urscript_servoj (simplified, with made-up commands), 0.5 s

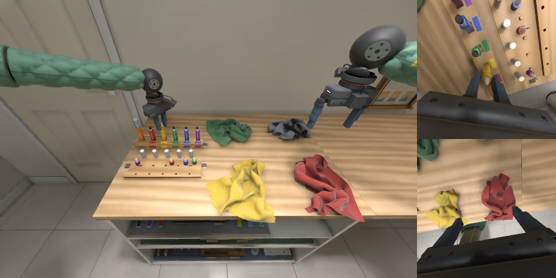R joints 104 78 -84 130 -75 103 -127, 536 -400 260, 0 0 -100, 0 -100 0, 110. L joints 114 44 -119 109 103 -74 111, 742 198 122, 0 0 -100, -79 61 0, 27. Torso joints 564. Base. Camera 146 -5 533, 77 -2 -64, -3 -100 0
right: servoj([1.8163, 1.3701, -1.4713, 2.2697, -1.3158, 1.7945, -2.2109])
right: rq_move(0)
left: servoj([1.9947, 0.7653, -2.0764, 1.9026, 1.7963, -1.2840, 1.9442])
left: rq_move(192)
set_torso([0.564])
set_base([0.000, 0.000, 0.0000])

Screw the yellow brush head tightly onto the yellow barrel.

left: servoj([2.0386, 0.7470, -2.1363, 1.9030, 1.8233, -1.2457, 2.8579])
set_base([0.000, 0.000, -0.0003])
